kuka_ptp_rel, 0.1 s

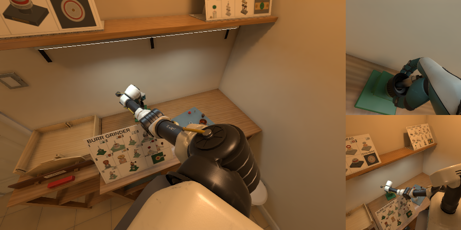R joints 50 14 32 -18 -56 49, 637 -460 147, 0 0 -100, 63 -78 0, 56, tips 15 13 124, 24 83 125, 7 84 125, -10 40 62, -21 39 56. Torso joints 442. Base. Head -55 49. Camera 40 -68 772, 38 -54 -75, -82 -58 0

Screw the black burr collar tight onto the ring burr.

PTP_REL {A1 -1.40, A2 0.90, A3 2.94, A4 4.52, A5 0.80, A6 -7.30}
GRIP(58.6)
